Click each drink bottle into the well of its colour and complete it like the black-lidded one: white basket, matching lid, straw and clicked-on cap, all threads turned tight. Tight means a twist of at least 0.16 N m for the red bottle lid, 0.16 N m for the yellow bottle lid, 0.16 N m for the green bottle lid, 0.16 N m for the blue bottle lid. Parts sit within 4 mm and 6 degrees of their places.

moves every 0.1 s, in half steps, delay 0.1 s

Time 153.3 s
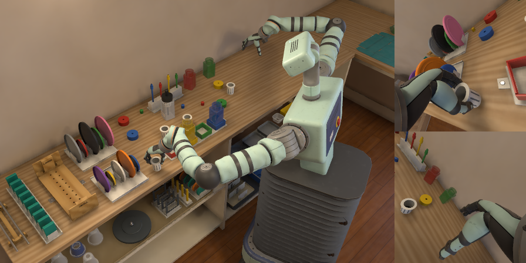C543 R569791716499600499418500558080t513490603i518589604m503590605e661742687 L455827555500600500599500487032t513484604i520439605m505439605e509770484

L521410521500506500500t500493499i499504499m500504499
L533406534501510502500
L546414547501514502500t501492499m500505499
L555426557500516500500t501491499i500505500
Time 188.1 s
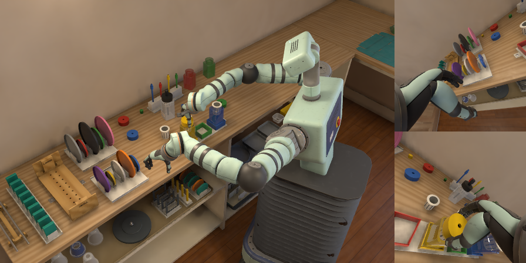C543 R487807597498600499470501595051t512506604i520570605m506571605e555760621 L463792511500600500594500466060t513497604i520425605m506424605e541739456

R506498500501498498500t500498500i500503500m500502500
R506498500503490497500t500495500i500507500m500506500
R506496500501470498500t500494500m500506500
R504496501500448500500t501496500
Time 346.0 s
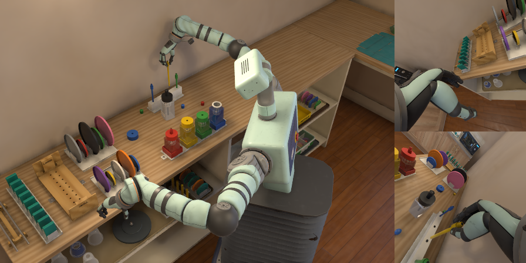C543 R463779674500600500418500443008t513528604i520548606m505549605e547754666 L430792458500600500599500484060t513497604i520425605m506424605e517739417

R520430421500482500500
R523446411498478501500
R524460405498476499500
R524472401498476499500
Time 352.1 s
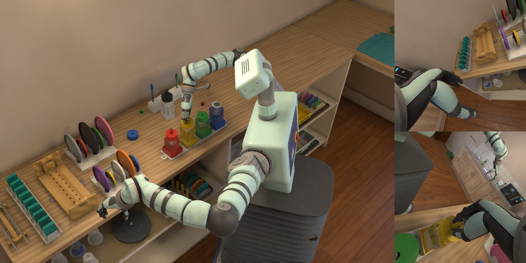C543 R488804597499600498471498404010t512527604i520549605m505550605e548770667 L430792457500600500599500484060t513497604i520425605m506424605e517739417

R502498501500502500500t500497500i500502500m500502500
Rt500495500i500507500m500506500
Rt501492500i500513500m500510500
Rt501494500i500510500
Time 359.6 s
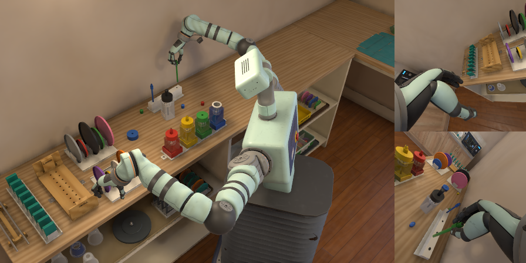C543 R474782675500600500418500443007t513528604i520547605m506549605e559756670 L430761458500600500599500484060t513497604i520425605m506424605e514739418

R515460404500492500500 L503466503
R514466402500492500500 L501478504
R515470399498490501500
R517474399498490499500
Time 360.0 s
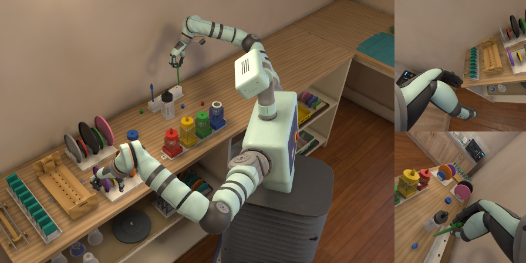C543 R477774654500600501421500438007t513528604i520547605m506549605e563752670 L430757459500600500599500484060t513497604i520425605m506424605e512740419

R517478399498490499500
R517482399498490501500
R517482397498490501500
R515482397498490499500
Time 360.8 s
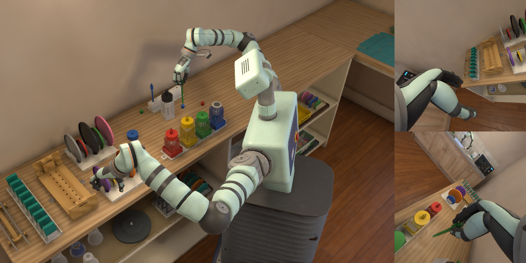C543 R483767609500600501430501428007t513528604i520547605m506549605e553749667 L430757459500600500599500484060t513497604i520425605m506424605e512740419

R517486399498490501500
R517488399498490499500
R515492399498490499500
R516498401498492501500
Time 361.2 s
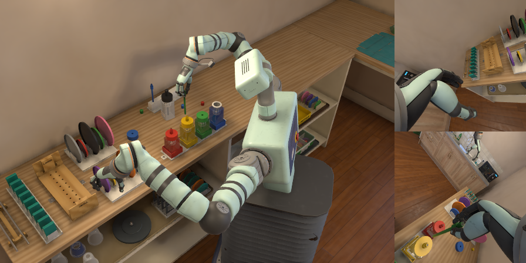C543 R486765587501600500436501423007t513528604i520547605m506549605e540746661 L430757459500600500599500484060t513497604i520425605m506424605e512740419

R516508409498492501500
R515516424498492501500
R511526447
R507532467498498501500t502511497m499494497
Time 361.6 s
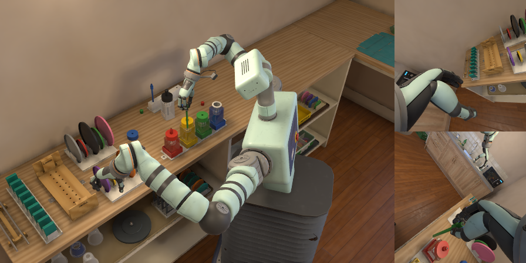C543 R488769570500600500439500420007t513528604i520547605m506549605e529745654 L430757458500600500599500484060t513497604i520425605m506424605e512740419

R506526484498498501500
R505516494
R504506501
Rt501509497i499495498m500495498
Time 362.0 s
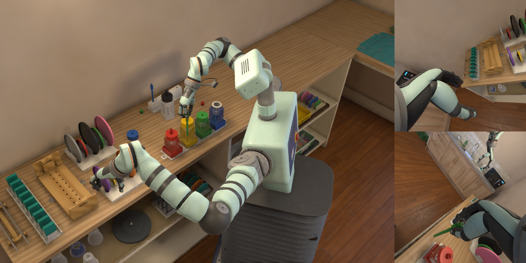C543 R489774567500600500440500420007t514528604i520547606m505549605e527747653 L430757459500600500599500484060t513497604i520425605m506424605e512740419

Rt501507498i499496499m500496499
hold
hold
Rm500496498
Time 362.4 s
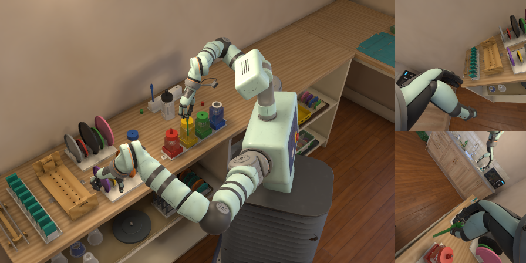C543 R489774567500600500440500420008t514528604i520547606m505549606e527747653 L430757458500600500599500484060t513497604i520425605m506424605e512740419

R501498504 L503496503
hold
R503498503
hold
hold
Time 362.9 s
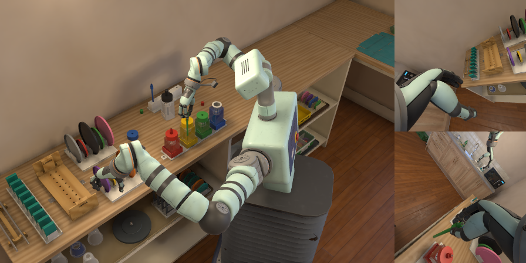C543 R489774568500600500440500420008t514528604i520547606m505549605e527748653 L430757459500600500599500484060t513497604i520425605m506424605e512740419

hold
B500501498
B501503491
B501506480
B502509470
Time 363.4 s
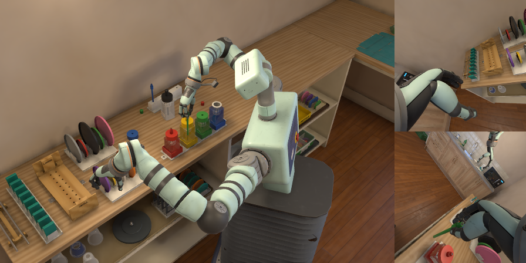C543 R489774569500600500438500422008t514528604i520547606m505549605e530748654 L427756462500600500598500481060t513497604i520425605m506424605e508740420

B502512460
B503515452
B504517444
B505519436
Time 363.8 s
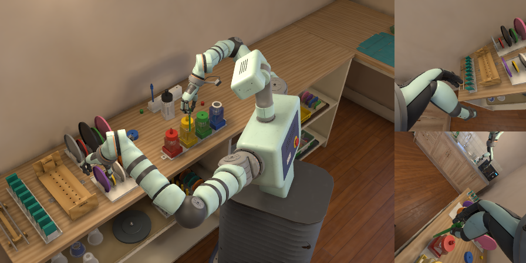C543 R492774576500600500427500431008t514528604i520547606m505549605e545748654 L415756479500600500595500467060t513497604i520425605m506424605e489740425

Rt499507498i499495498 B505521430
B505522426
B506523423
B506524422
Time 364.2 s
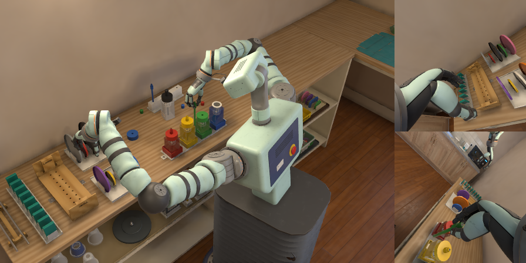C543 R498774586500600500414500449008t513527604i520546605m505549605e567748650 L402757509500600500585500447060t513497604i520425605m506424605e462740440

B506524422
B506523422
B505522424
B505521429
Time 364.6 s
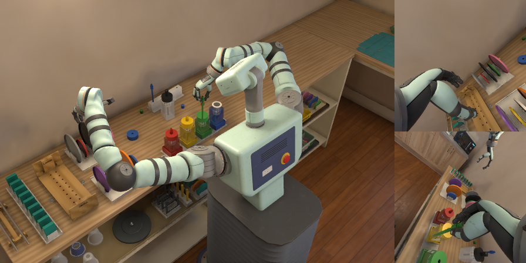C543 R507774595500600500404500471008t513527604i520546605m505549605e589748641 L395757543500600500570500429060t513497604i520425605m506424605e437740462

B505520434
B504518440
B503516447
B503514456
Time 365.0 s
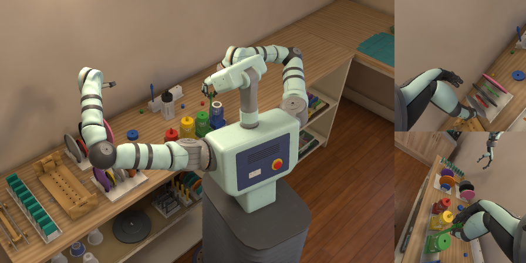C543 R515774601500600500401500490008t513527604i520546605m505549605e605748630 L396757570500600500555500417060t513497604i520425605m506424605e422740482

Rt501508498 B502511465
B502507475
B501504485
hold
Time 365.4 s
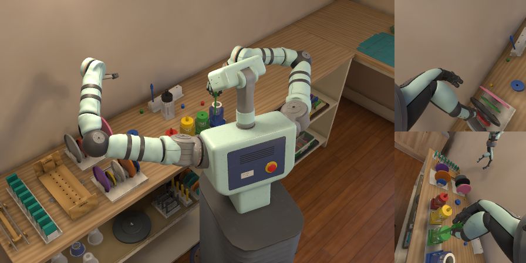C543 R519774602500600500400500498008t513527604i520546605m505549605e611748625 L397757582500600500549500413060t513497604i520425605m506424605e416740492

hold
hold
hold
hold
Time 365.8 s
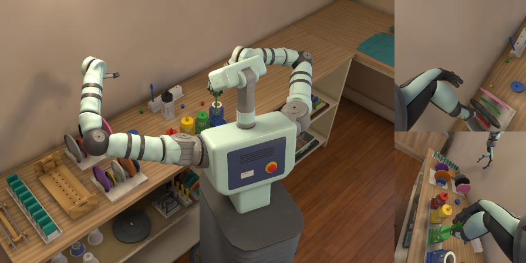C543 R519774602500600500400500498008t513527604i520546605m505549605e611748625 L398756581500600500548500413060t513497604i520425605m506424605e416740492

hold
hold
hold
R495496504500502500500
R483494513500504500500
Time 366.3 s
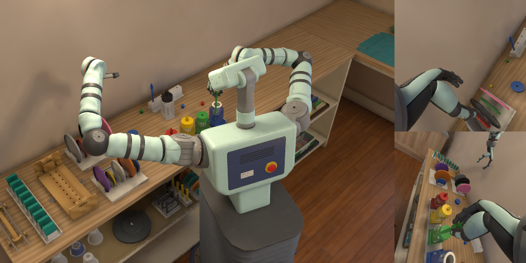C543 R519774603500600500400500498008t513527604i520546605m505549605e610748625 L398757581500600500548500413060t513497604i520425605m506424605e416740492

R464490527500508500500
R447488539500512500500
R439492546500514500500t502509497
R437496546502514501500t502510497
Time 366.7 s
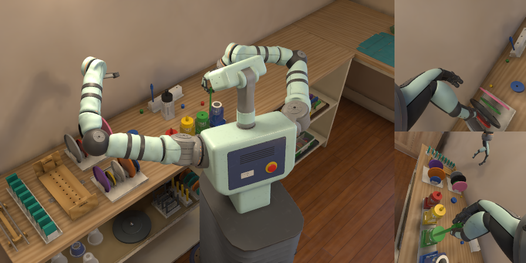C543 R510772610500600499400501505008t513527604i520546605m505549605e600747626 L398757582500600500548500413060t513497604i520425605m506424605e416740492

R449506538502512501500t502511497i498495498m500496498
R466516527501510502500i498494498m500495498
R484518515
R495514506t501509497i499495498m500496498
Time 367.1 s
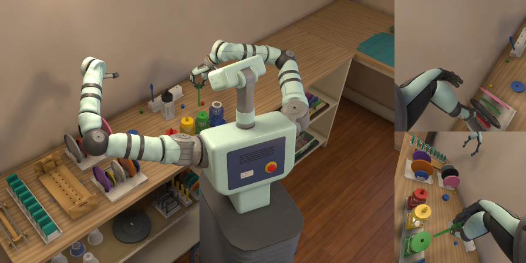C543 R499775617500600499401501513007t514528604i520547606m505549605e593749627 L397757581500600500548500413060t513497604i520425605m506424605e416740492

R500506500t501508498m500497499
hold
hold
R508500493i499496498
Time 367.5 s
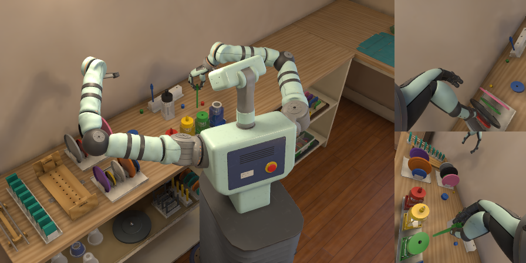C543 R499777618500600499401500513008t513527605i520547605m505549605e593749627 L398757581500600500548500413060t513497604i520425605m506424605e416740492

R514504490
R520506483
R525508480
R523514480
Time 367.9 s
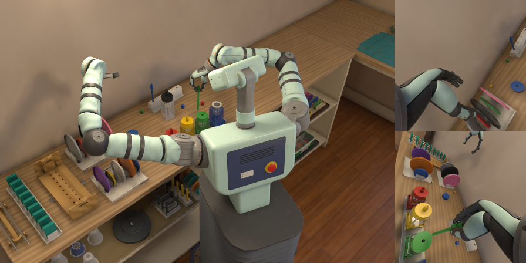C543 R501778615500600500401500513008t514528605i520547605m505549606e596750627 L397757582500600500548500413060t513497604i520425605m506424605e416740492

R520518482
R513516488502500499500
R505512496
R502510499500500500500
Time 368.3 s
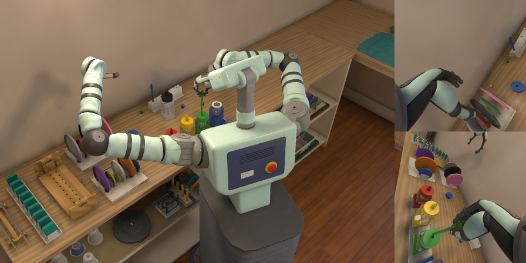C543 R505782612500600500401500513008t514528605i520547605m505549606e598752627 L398757581500600500548500413060t513497604i520425605m506424605e416740492

R502508499
R504506499
R504508499t500509497m500496498
Rt500510497i499495499m500495498
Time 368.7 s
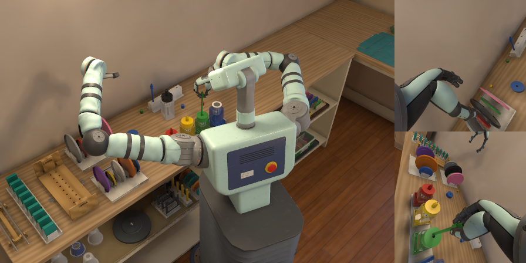C543 R505784612500600500401500513007t514528605i520547605m505549605e598753627 L398756581500600500548500413060t513497604i520425605m506424605e416740492

R502506499t500511497
hold
R502506499
hold
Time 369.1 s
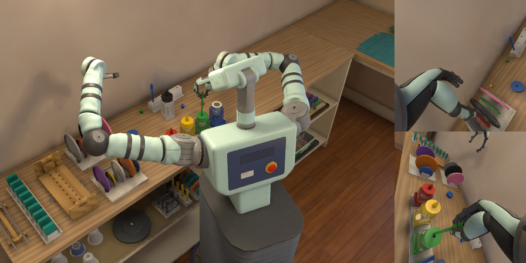C543 R504784612500600500401500513007t513528604i520546605m505548605e598753627 L398757581500600500548500413060t513497604i520425605m506424605e416740492

R502500499
R502496499
R502486499
R502478499
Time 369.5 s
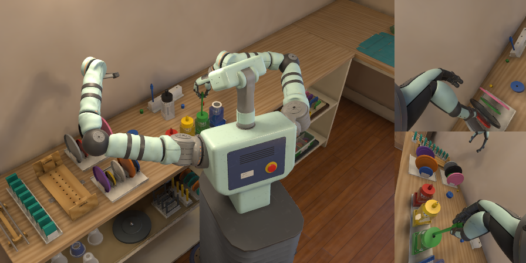C543 R504783613500600500401500513007t513528605i520547606m506549605e598752627 L397757582500600500548500413060t513497604i520425605m506424605e416740492

R497480503
R490486509
R482486516
R477482522
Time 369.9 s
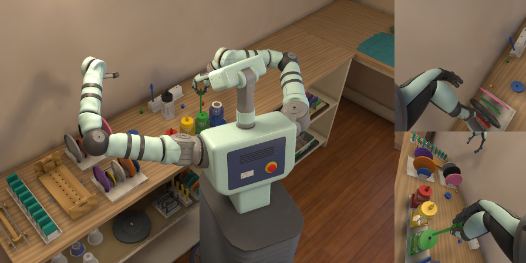C543 R502780615500600500401500513007t513528605i520547606m506549605e596750627 L398756581500600500548500413060t513497604i520425605m506424605e416740492

R484482517
R494484508
hold
R502494499
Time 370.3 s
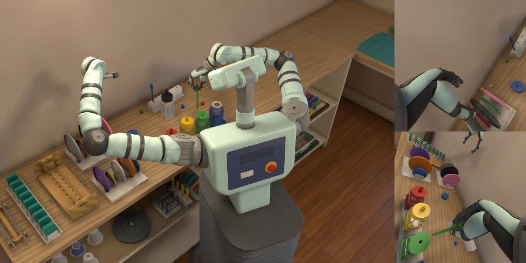C543 R499777617500600500401500513007t513528605i520547606m506549605e593749627 L397757582500600500548500413060t513497604i520425605m506424605e416740492

hold
hold
R510502491502500501500
R518506484504500501500
